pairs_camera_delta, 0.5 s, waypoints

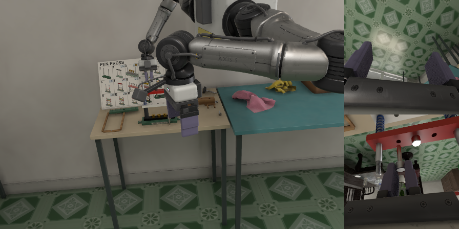R -122 -187 1765, 8 100 3, 100 -8 -1, 14. L 24 15 792, 8 89 45, -30 -41 86, 94. Base. Camera 1628, -8 -89 -45

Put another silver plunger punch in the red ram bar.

R: position x=+1 y=+7 z=+4 rotation rx=-0.1 ry=+0.2 rz=-0.5 grip=-14 | L: position x=+0 y=+0 z=+0 | base forward=+0 left=+0 turn_left=+0.0
